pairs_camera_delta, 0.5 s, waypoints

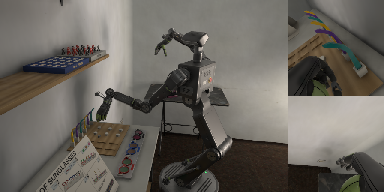R 153 -382 2019, -1 94 34, -77 -23 60, 96, tips 15 -12 123, 21 106 124, 4 106 125, -13 107 122, -28 104 102. L -327 188 1643, -15 92 37, 29 -32 90, 9, tips 18 -29 106, 18 -62 108, 7 -44 69, -10 -41 62, -22 -40 56. Base. Camera 782, 1 -94 -34

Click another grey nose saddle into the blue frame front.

R: position x=+1 y=+0 z=-1 rotation rx=+0.1 ry=+0.0 rz=+0.0 | L: position x=+85 y=+30 z=-105 rotation rx=-0.3 ry=+28.5 rz=+10.4 grip=-2 thumb thumb_x=+0 thumb_y=-1 thumb_z=-1 index index_x=+1 index_y=+2 index_z=-1 middle middle_x=+0 middle_y=+0 middle_z=+0 ring ring_x=+0 ring_y=+0 ring_z=+0 little little_x=+0 little_y=+0 little_z=+0 | base forward=+0 left=+0 turn_left=+0.0
